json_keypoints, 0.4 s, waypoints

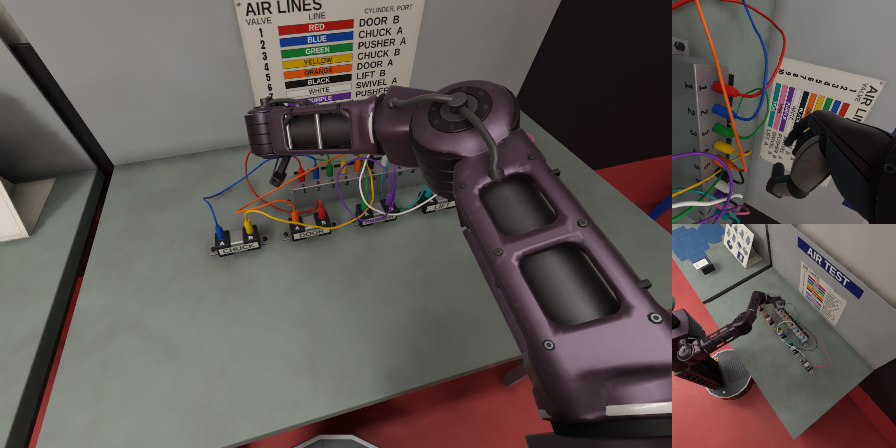R 664 15 171, 41 -74 -53, 86 51 -4, 15, tips 14 20 91, 14 59 92, 5 37 62, -9 34 55, -18 33 50. Base. Head 0 50. Camera 129 0 534, 64 0 -77, 0 -100 0
{"arm": {"points": [614.7, 104.6, 233.9, 648.9, 6.4, 171.4, 679.3, 24.4, 169.8], "thumb": [14.1, 19.8, 90.6], "index": [14.0, 58.7, 91.5], "middle": [5.4, 36.8, 62.4], "ring": [-8.6, 34.1, 55.4], "little": [-18.2, 32.6, 49.8]}, "base": [0.0, 0.0, 0.000], "head": [0.000, 0.872]}

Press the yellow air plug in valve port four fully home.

{"arm": {"points": [616.7, 101.3, 217.6, 651.2, 2.9, 155.6, 681.8, 21.0, 154.2], "index": [14.0, 58.7, 91.9], "middle": [5.4, 36.8, 62.5], "ring": [-8.7, 34.2, 54.9], "little": [-18.0, 32.6, 49.9]}, "base": [0.1, 0.1, 0.000], "head": [0.002, 0.873]}
